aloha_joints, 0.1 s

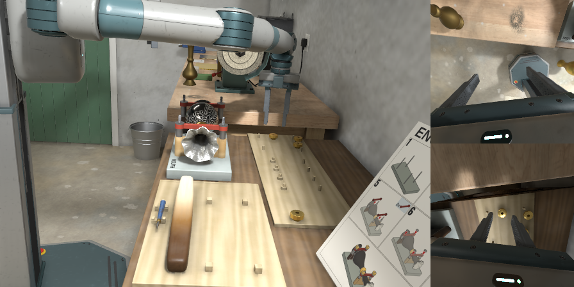R joints 87 16 -97 64 -89 82 -12, 742 -96 873, 0 0 -100, 87 -49 0, 50. L joints 106 70 -80 138 112 -102 71, 380 332 1078, 0 0 -100, 0 -100 0, 128. Torso joints 688. Base. Camera 180 -1302 1237, 27 91 -33, 96 -26 5
[1.846, 1.215, -1.401, 2.408, 1.957, -1.779, 1.243, 1.00, 1.525, 0.273, -1.689, 1.112, -1.555, 1.430, -0.214, 0.39, 0.688, 0.000, 0.000, 0.000]

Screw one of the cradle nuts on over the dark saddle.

[1.846, 1.215, -1.401, 2.408, 1.957, -1.779, 1.242, 1.00, 1.514, 0.268, -1.692, 1.103, -1.560, 1.422, -0.217, 0.32, 0.688, 0.000, 0.000, 0.000]
